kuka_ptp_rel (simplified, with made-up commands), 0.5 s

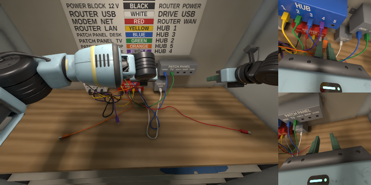R joints 148 70 -118 116 65 -51 52, 586 -350 223, 77 8 -64, 9 -100 -1, 34. L joints 125 10 -96 89 55 -79 86, 625 -19 191, 72 -1 -70, 1 -100 2, 14. Torso joints 426. Base. Head 0 40. Camera 189 1 474, 76 0 -64, 0 -100 0

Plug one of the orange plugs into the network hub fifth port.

L: PTP_REL {A1 -0.73, A2 -1.93, A3 -0.01, A4 -3.48, A5 -0.28, A6 0.97, A7 -1.16}
L: GRIP(0.0)
